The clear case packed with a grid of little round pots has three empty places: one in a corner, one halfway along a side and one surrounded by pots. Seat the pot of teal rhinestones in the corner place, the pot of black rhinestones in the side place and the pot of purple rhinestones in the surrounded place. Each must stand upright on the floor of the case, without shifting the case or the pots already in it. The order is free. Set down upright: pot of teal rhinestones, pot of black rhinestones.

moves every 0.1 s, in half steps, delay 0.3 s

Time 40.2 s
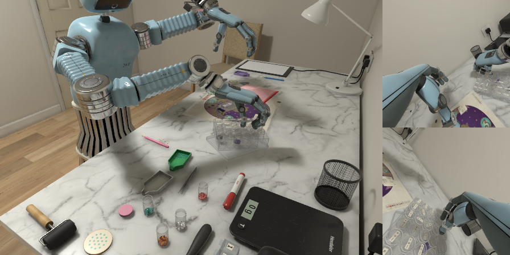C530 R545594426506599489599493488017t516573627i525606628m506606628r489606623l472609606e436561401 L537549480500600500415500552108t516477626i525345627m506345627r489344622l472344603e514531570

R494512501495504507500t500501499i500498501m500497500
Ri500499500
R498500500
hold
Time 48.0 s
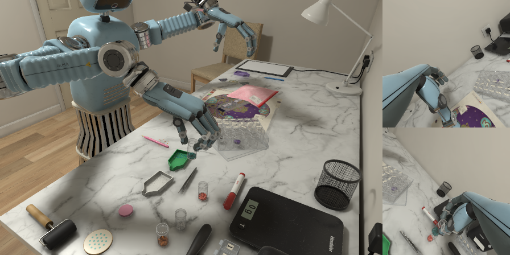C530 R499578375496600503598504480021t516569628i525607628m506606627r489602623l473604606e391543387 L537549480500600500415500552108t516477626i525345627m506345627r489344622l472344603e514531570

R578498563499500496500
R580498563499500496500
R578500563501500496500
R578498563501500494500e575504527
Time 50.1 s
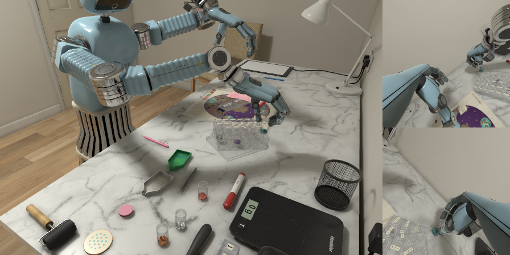C530 R557587420504600505598497480021t516569628i525607628m506606627r489602623l473604606e445555407 L537549480500600500415500552108t516477626i525345627m506345627r489344622l472344603e514532570

R498514500
R498518500
R500518500
R500518500
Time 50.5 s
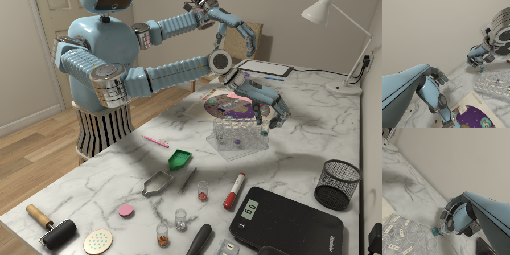C530 R558589419504600505598497481021t516569628i525607628m506606627r489602623l473604606e446556407 L537549480500600500415500552108t516477626i525345627m506345627r489344622l472344603e514532570

R500520500
R498520500
R498514500
R500510500
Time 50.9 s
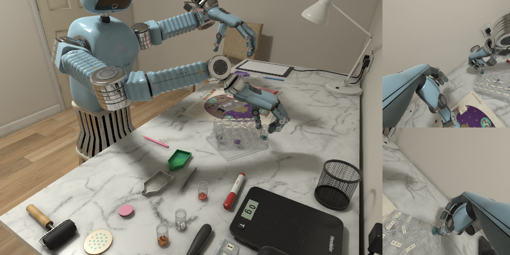C530 R558594419504600505598497480021t516569628i525607628m506606627r489602623l473604606e445558407 L537549480500600500415500552108t516477626i525345627m506345627r489344622l472344603e514532570

hold
hold
hold
hold
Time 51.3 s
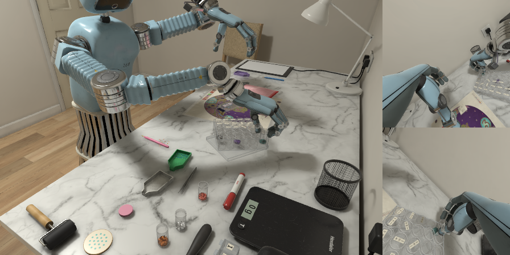C530 R558597420504600505598497480021t516569628i525607628m506606627r489602623l473604606e445560407 L536549480500600500415500552108t516477626i525345627m506345627r489344622l472344603e514532570

hold
Rt501504500
Rt500499500i500499500
Rt500497500i500502500m500502500r500502500l500502500
R498500500t500496501i500505500m500505500r500505500l500505500
Rt500494499i500507500m500507500r500511500l500511500
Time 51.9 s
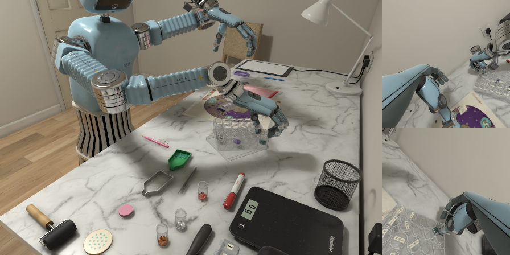C530 R558598419504600505598497480021t516569628i525607628m506606627r489602623l473604606e445560407 L537549480500600500415500552108t516477626i525345627m506345627r489344622l472344603e514532570

Rt500496499i500503500m500504500
Rt500499499
hold
Rt500504499
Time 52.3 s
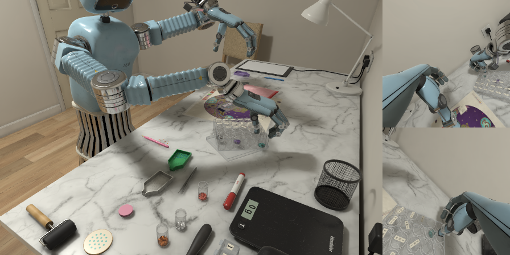C530 R558598419504600505598497480029t516565628i525612628m506610627r489607623l472610607e445560407 L536549480500600500415500552108t516477626i525345627m506345627r489344622l472344603e514532570

Rt501504497
hold
Rt500501499
hold
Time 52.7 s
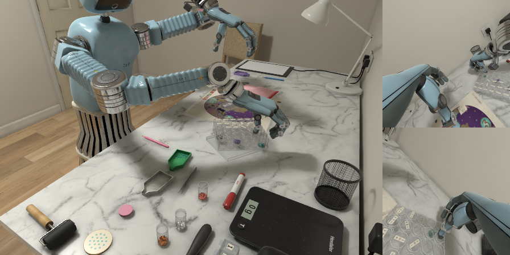C530 R558598419504600505598497480032t516563628i525612628m506612627r489613623l472615606e445560407 L537549480500600500415500552108t516477626i525345627m506345627r489344622l472344603e514532570

hold
R498478500
R496456501498500500500t500494501i500506500m500506501r500506500l500506500e499470496
R486432498496500501500t500482501i500517499m500518500r500516500l500516500
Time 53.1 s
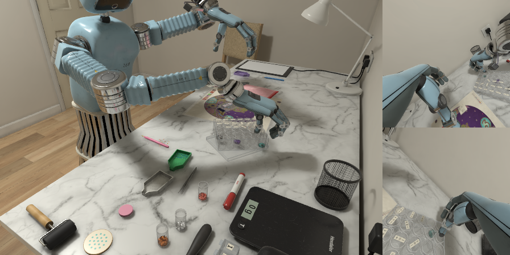C530 R558598419504600505598497480030t516566626i525612628m506612627r489613623l472615606e445560407 L537549480500600500415500552108t516477626i525345627m506345627r489344622l472344603e514532570

R471418494496500503500t500480501i500519500m500519500r500517500l500519500
R452416489496500503500r500514499
R435422485497500505500t500493500l500506499
R427432483497500505500
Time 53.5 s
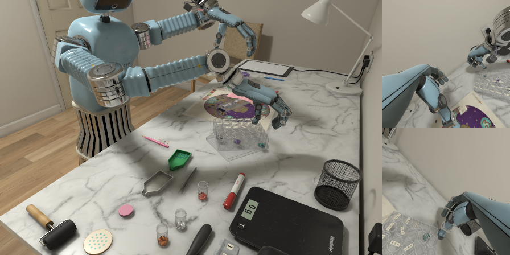C530 R556587419504600503598497480051t516556628i525623628m506623628r489623623l472626607e445555406 L537549480500600500415500552108t516477626i525345627m506345627r489344622l472344603e514531570

R427442483
R439458487499500504500
R456470490
R477484495
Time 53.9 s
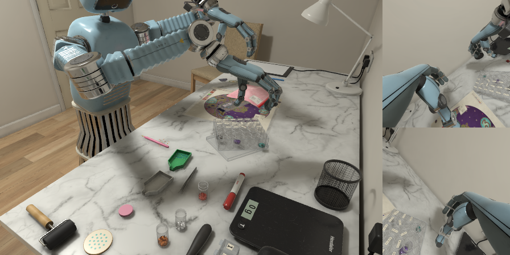C530 R541571416502600500598498480070t516546628i525632628m506632627r489633622l472636606e436547399 L536549480500600500415500552108t516477626i525345627m506345627r489344622l472344603e514532570

hold
hold
hold
hold
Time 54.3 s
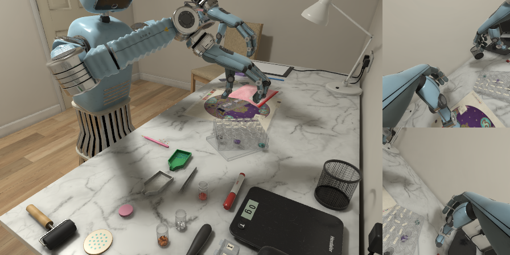C530 R533565414501600500598499480070t516546628i525632628m506632627r489633622l472636606e428543395 L536549480500600500415500552108t516477626i525345627m506345627r489344622l472344603e514532570

hold
hold
hold
hold
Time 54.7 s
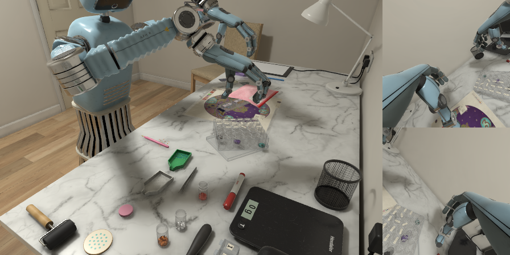C530 R534565414500600500598500480070t516546628i525632628m506632627r489633622l472636606e429543396 L537549480500600500415500552108t516477626i525345627m506345627r489344622l472344603e514531570

hold
hold
hold
R500498500
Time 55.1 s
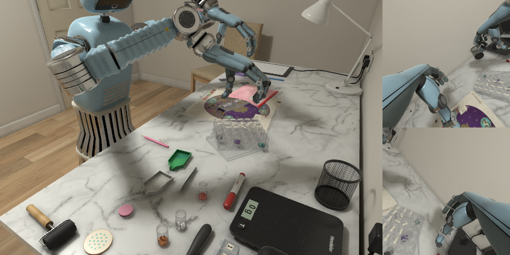C530 R534565414500600500598500480070t516546628i525632628m506632627r489633622l472636606e429543396 L537549480500600500415500552108t516477626i525345627m506345627r489344622l472344603e514531570

done
